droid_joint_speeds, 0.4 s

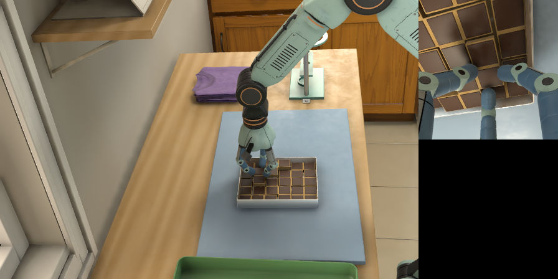R joints -6 32 101 -4 40 43, 489 46 911, -1 -3 -100, 83 -56 1, 26, tips 0 -22 146, 17 11 146, -18 11 146. Torso joints 288. Base. Camera 201 1163 1868, 28 -76 -59, -96 -27 -12

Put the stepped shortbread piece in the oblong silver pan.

[0.00, 0.03, 0.01, 0.00, -0.04, 0.00, 0.92, 0.000, 0.000, 0.000, 0.000, 0.000, 0.000, 0.000, 0.000, 0.000, 0.000, 0.000, 0.000, 0.000]
